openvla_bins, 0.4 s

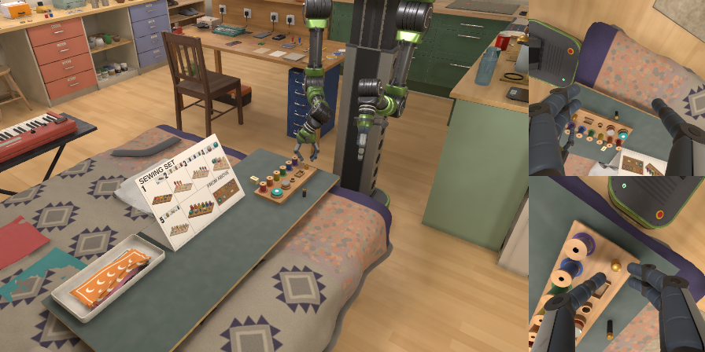R 198 -85 1826, 8 82 57, 100 -9 -1, 29, tips 0 -24 146, 12 22 146, -12 23 147. L 381 -105 1541, 0 83 56, -25 54 -80, 100, tips 0 59 146, 12 -58 146, -12 -58 146. Base. Camera 1042, -1 -83 -56

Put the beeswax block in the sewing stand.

125 127 126 126 126 128 73 128 124 128 128 133 128 128 132 128 128 128 128 128 128 128 202 128 128 128 128 128 128 128 128 128 128 128 128
